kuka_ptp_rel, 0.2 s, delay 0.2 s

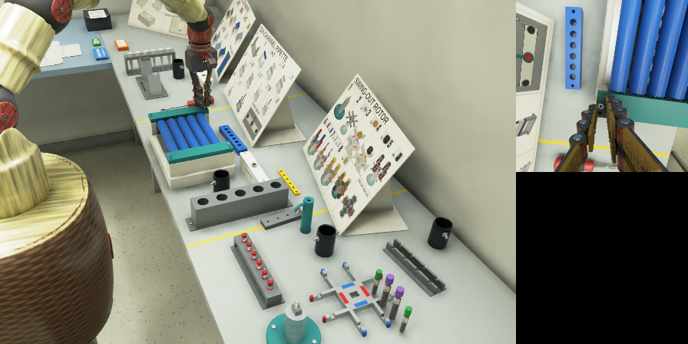R joints -45 55 20 52 0 53 -56, 577 549 124, 0 0 -100, -98 -19 0, 13. Torso joints 338. Base. Camera 205 -851 886, 31 75 -59, 93 -36 3

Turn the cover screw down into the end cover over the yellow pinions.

PTP_REL {A1 0.15, A2 -0.33, A3 0.14, A4 0.47, A5 0.40, A6 -0.09, A7 -25.45}
